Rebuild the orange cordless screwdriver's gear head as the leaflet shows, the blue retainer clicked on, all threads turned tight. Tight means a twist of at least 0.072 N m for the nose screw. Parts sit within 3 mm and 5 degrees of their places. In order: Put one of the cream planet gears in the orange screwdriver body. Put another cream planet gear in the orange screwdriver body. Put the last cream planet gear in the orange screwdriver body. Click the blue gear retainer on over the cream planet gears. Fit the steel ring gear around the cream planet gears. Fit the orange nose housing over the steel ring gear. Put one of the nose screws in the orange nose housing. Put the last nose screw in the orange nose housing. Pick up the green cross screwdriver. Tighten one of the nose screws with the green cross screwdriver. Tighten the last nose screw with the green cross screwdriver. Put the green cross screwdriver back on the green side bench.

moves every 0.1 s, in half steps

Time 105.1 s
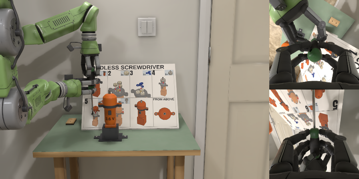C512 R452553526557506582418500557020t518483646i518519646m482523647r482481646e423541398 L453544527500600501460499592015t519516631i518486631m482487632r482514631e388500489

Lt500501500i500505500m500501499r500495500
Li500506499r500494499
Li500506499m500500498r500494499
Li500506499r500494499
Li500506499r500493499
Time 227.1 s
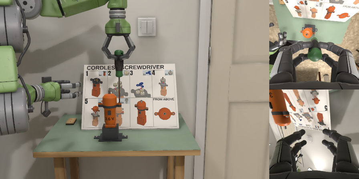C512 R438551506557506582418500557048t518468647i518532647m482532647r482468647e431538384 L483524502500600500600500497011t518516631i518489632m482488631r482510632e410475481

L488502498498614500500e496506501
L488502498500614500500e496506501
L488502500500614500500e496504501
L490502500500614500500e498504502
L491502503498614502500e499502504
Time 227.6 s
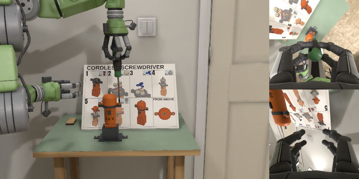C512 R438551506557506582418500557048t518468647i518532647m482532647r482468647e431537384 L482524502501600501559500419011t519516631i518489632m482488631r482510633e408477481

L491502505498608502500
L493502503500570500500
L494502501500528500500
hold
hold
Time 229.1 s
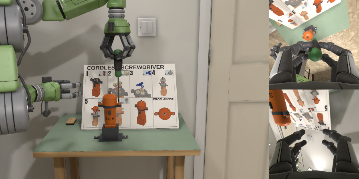C512 R438551506557506582418500557048t518468647i518532647m482532647r482468647e431537384 L483524501500600500593500464011t519516631i518489632m482488631r482510633e410480481

L504498501500388500500
L504496503500388500500
L502498502500390500500
L501498504500388500500
L501498504500388500500
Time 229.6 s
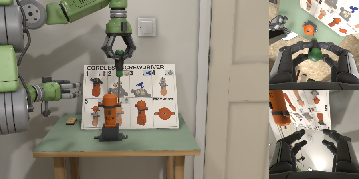C512 R438551506557506582418500557048t518468647i518532647m482532647r482468647e431538384 L484524502500600500580501560011t519516631i518489632m482488631r482510633e413483482

L501496506500388498500
L499498508500390500500
Re500502500 L497498508500390500500e501500504
L495498505500388500500e499498504
L493498505500396500500
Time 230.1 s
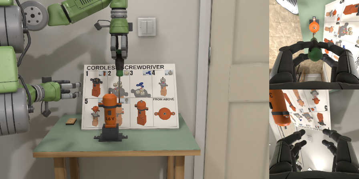C512 R438551506557506582418500557048t518468647i518532647m482532647r482468647e431538384 L484524504500600499494500600011t519516631i518489632m482488631r482510633e414485483

L495502503500434498500
L496504501500474498500
L496504499500496500500
hold
hold
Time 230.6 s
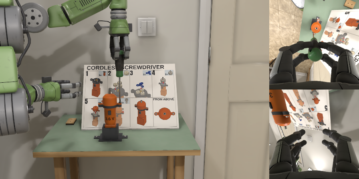C512 R438551506557506582418500557048t518468647i518532647m482532647r482468647e431538384 L484525504500600499474501597011t519516631i518489632m482488631r482510633e414486484

L496500499502500500500
hold
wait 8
Li500520487
hold
hold
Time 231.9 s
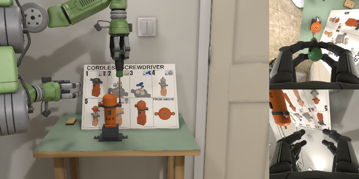C512 R438551506557506582418500557048t518468647i518532647m482532647r482468647e431538384 L484525504500600500474500597011t519516631i518489632m482488631r482510633e414486484

hold
hold
Re500500502 L498500498500540500500e498488500
L499500496500582500500
L497500493500602500500
L497500491500602500500
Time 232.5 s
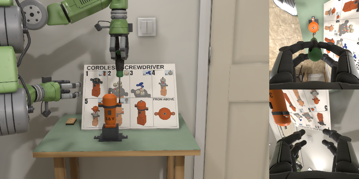C512 R438551506557506582418500557048t518468647i518532647m482532647r482468647e431538384 L485525504500600500519500598011t519516631i518489632m482488631r482510632e413484483

L497500493500602498500
L495500493500602498500
L493500493502604500500
L493500493502604500500
L491500494500602500500
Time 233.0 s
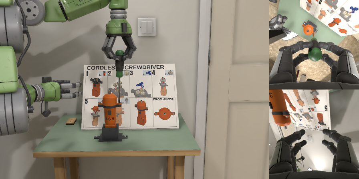C512 R438551506557506582418500557048t518468647i518532647m482532647r482468647e431538384 L484525502500600500590500544011t519516631i518489632m482488631r482510632e412480482

L490500496500602500500
L490500498500600498500
L490500498500602498500
L490500500500602500500
L490502500500602500500
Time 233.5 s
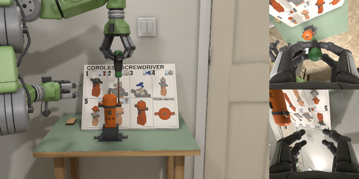C512 R438551506557506582418500557048t518468647i518532647m482532647r482468647e431538384 L482525501500600500589500455011t519516631i518489632m482488631r482510632e409477481

L491502503500602500500e494492501
L491502503500602500500e494502501
L491502505500600500500e498502502
L493502505500594500500e500502502
L495502503500562500500
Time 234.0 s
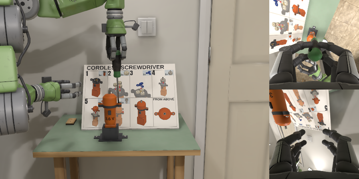C512 R438551506557506582418500557048t518468647i518532647m482532647r482468647e431538384 L481525502500600500521500402011t519516631i518489632m482488631r482510632e408476481

L496502501
hold
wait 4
L496496499500500500500
L496492499
L498486500
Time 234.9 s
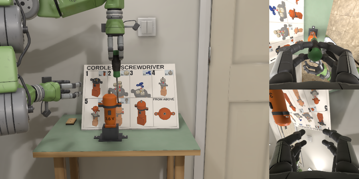C512 R438551506557506582418500557048t518468647i518532647m482532647r482468647e431538384 L481525502500600499509499400011t519516631i518489632m482488631r482510632e408476481

L498482500502492500500
L500486498502456500500
L503494496500414500500
L504498499500392500500
L504498501500390500500
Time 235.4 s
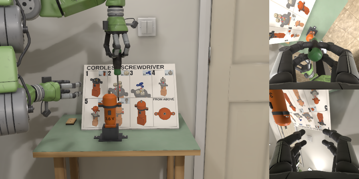C512 R438551506557506582418500557048t518468647i518532647m482532647r482468647e431538384 L482522502500600500556500417011t519516631i518489632m482488631r482510632e410476482

L504498501500392500500
L502498498500394498500
L502496498500396498500
L502498500500396500500
L502498502500396500500
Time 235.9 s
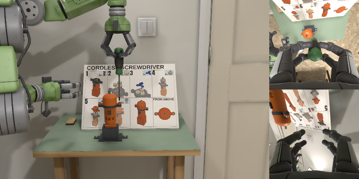C512 R438551506557506582418500557048t518468647i518532647m482532647r482468647e431538384 L484522502500600500600500498011t519516631i518489632m482488631r482510632e412481482

L501498504500396500500
L499498504500396500500
L499498504500396500500e505504505
L499498504500396500500
L497498504500396500500e505500505
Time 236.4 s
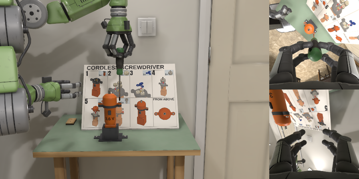C512 R438551506557506582418500557048t518468647i518532647m482532647r482468647e431538384 L484523504500600500561500579011t519516631i518489632m482488631r482510632e414483483

L497496504500396500500e501498504
L495498505500398500500
Re500500498 L493498505500396500500e497496504
L493498505500396500500
Re500500498 L493498505500396500500e495496503
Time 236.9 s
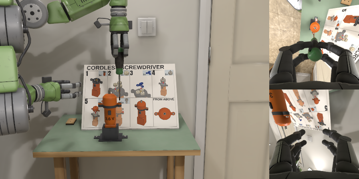C512 R438551506557506582418500557048t518468647i518532647m482532647r482468647e431538384 L484522505500600500473500596011t519516631i518489632m482488631r482510632e414483484

L491498503498396500500e495500503
L491498503500396500500e496500501
Re500500500 L492498501500396500500e494496501
L492496499500396500500e494496499
L490498498500396500500e494498501
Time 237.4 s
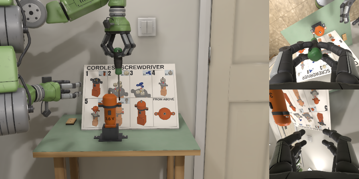C512 R438551506557506582418500557048t518468647i518532647m482532647r482468647e431538384 L483522505500600500407500536011t519516631i518489632m482488631r482510632e412483484

Re500498502 L490498498500396500500e494498499
L490498496500398500500e496500499
Re500504498 L492500497500410500500e494498499
L494496497500428498500e496498499
L494498497500456500500
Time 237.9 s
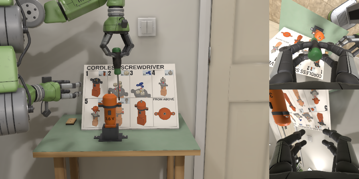C512 R438551506557506582418500557048t518468647i518532647m482532647r482468647e431538384 L482522505500600500410500456011t519516631i518489632m482488631r482510632e411482483

hold
hold
hold
L498498500
L500500498500500498500
L500502498
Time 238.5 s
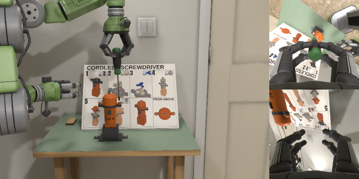C512 R438551506557506582418500557048t518468647i518532647m482532647r482468647e431538384 L482523505500600500414500449011t519516631i518489632m482488631r482510632e411483483

L498504498
L496504499
L496504499500504500500
L496502499500530500500
L498500500500556500500
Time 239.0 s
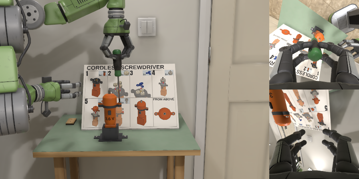C512 R438551506557506582418500557048t518468647i518532647m482532647r482468647e431538384 L482524505500600500410500456011t519516631i518489632m482488631r482510632e411484483

L498500502500570500500
L498500502500574500500
L498500502500574498500
L498502500500574498500
L498502500500576500500
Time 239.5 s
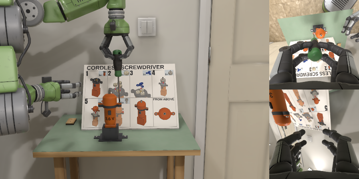C512 R438551506557506582418500557048t518468647i518532647m482532647r482468647e431538384 L483524505501600500402501519011t519516631i518489632m482488631r482510632e410481483

L498502500500578500500
L500502500500578500500
Re500500498 L500502498500580500500e498478500
L498502498500580500500
L498502498500580500500t500485490i500521487r500480487
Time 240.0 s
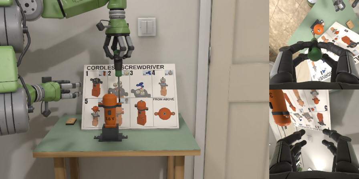C512 R438551506557506582418500557048t518468647i518532647m482532647r482468647e431538384 L483524505501600500438501579011t519516631i518489632m482488631r482510632e410476483

L498502500500580500500
L498502498502580500500e500496500
L498502498502578500500
Re500500500 L498502498500580500500e502506500
L496502497500580500500
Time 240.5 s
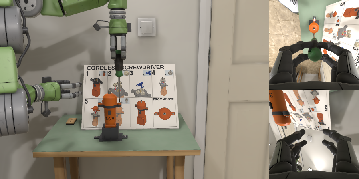C512 R438551506557506582418500557048t518468647i518532647m482532647r482468647e431538384 L484524505500600500506500600011t519515631i518489632m482488631r482510632e410474483

L496502497500578500500e498504500
L496502497500580500500
Re500500500 L496502497500580500500e500504500
L496502497500580500500
Re500498500 L496502497502580500500e500508498
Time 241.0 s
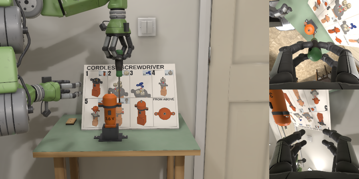C512 R438551506557506582418500557048t518468647i518532647m482532647r482468647e431538384 L484524504500600499570500572011t519515631i518489632m482488631r482510632e410474483

L496502497502580498500
L496502497500580498500e498504498
L494502497500580500500e498504500
L494502497500578500500
Re500500500 L494502497500580500500e500506498
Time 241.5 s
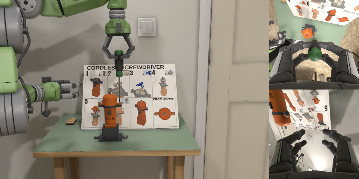C512 R438551506557506582418500557048t518468647i518532647m482532647r482468647e431538384 L483524504501600500600499509011t519515631i518489632m482488631r482510632e410475482

L494502497500580500500
L494502497502580500500e498506500
L494502499502580498500
Re500500500 L496502499500580500500e498504500
L496502501500580500500
